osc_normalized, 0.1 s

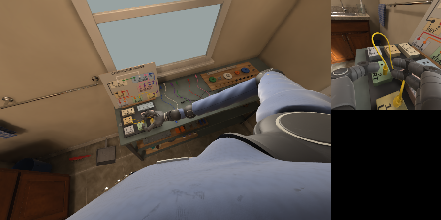R 546 1 925, 31 86 -42, 94 -34 0, 28, tips 0 -26 159, 15 24 160, -15 24 160. Base. Head -19 58. Camera 120 -30 1733, 49 -17 -85, -33 -94 0

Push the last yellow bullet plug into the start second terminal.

[-0.009, -0.010, 0.018, 0.000, 0.000, 0.000, 0.64, 0.000, 0.000, 0.000, 0.000, 0.000, 0.000, 0.000, 0.000, 0.000, 0.000, 0.000, 0.000, 0.000, 0.000]
